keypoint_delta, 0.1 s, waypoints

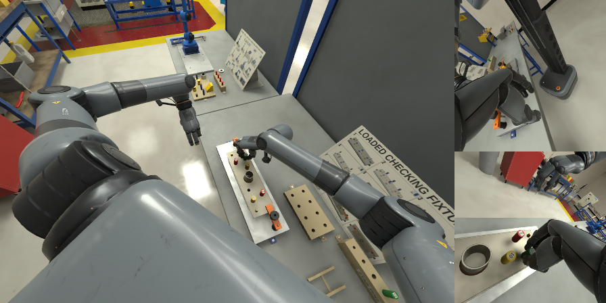R 84 637 395, 0 100 0, -87 1 50, 10, tips 17 33 123, 25 60 124, 6 59 125, -13 42 57. L -163 584 460, 0 100 1, -44 -1 90, 42, tips 17 -17 124, 26 -76 125, 6 -76 124, -13 -40 66. Base. Camera 728, 0 83 55, 100 0 0

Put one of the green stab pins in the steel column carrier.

R500505500491500505509500494t502516494i499491497m500492497r500499501 L501499500497501504501500496t500501499i500500500m500500500r500499499 B500500501
